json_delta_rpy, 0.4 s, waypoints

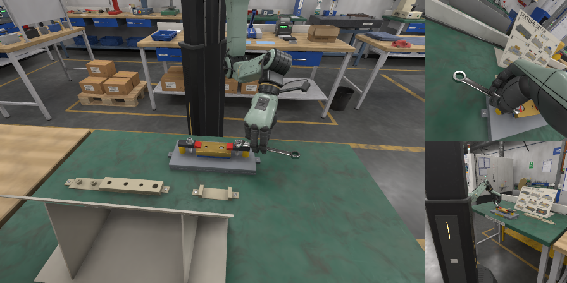R 483 -273 949, 9 2 -100, 25 -97 1, 12, tips 20 38 148, 31 67 150, 9 70 150, -13 51 67. Base. Camera 742 -728 1367, -58 53 -62, 67 74 0

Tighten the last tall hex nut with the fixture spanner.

{"arm": {"position": {"x": 3.0, "y": -17.1, "z": 0.2}, "rotation": {"roll": 0.4, "pitch": 0.3, "yaw": -12.9}, "grip": 0.00, "thumb": {"thumb_x": 4.1, "thumb_y": 32.3, "thumb_z": -13.0}, "index": {"index_x": -4.5, "index_y": -19.4, "index_z": -8.9}, "middle": {"middle_x": -1.8, "middle_y": -13.8, "middle_z": -6.7}, "ring": {"ring_x": 0.0, "ring_y": -0.8, "ring_z": 0.5}}, "base": {"forward": -0.1, "left": 0.0, "turn_left": 0.0}}
